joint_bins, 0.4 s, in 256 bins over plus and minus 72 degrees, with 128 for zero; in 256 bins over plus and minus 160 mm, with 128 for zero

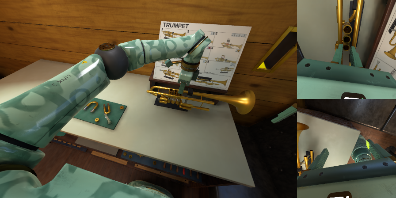R joints 90 79 -66 125 -130 133 -122, 360 -360 240, -1 0 -100, -87 -50 1, 110. L joints 99 -5 -91 52 -123 110 -78, 552 -41 175, 0 0 -100, 99 -17 0, 22. Torso joints 331. Base. Head 15 48. Camera 145 20 525, 65 17 -74, 26 -97 0

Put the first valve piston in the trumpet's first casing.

128 128 128 128 128 128 128 255 131 129 128 130 129 130 126 51 128 128 128 128 128 128
